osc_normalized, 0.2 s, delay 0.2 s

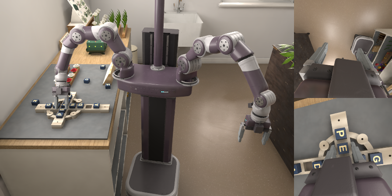R 205 -547 71, 51 10 -85, 18 -98 0, 50. L 398 502 161, 0 0 -100, 0 -100 0, 94. Base. Camera 1301 180 932, -82 -15 -55, -18 98 0

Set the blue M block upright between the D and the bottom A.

[-0.066, -0.217, 0.031, 0.131, 0.143, -0.358, -0.05, 0.000, 0.000, 0.000, 0.000, 0.000, 0.000, -1.00, 0.000, 0.000, 0.000]
